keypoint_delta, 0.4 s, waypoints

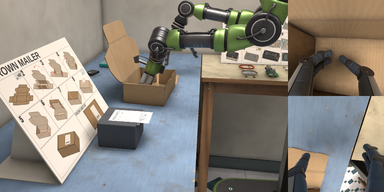R 177 375 1509, 22 97 10, 96 -24 15, 126, tips 0 -75 145, 12 74 146, -12 74 147. L -5 431 1178, -36 93 -3, 28 14 95, 16, tips 0 16 144, 12 -17 147, -12 -18 146. Base. Camera 1252, 0 35 94, 100 1 0

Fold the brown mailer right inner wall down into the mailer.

R498546502505500501505496494i500500500m500500500 L500510499505502508499498488t500510504i500500500m500501500 B500500500
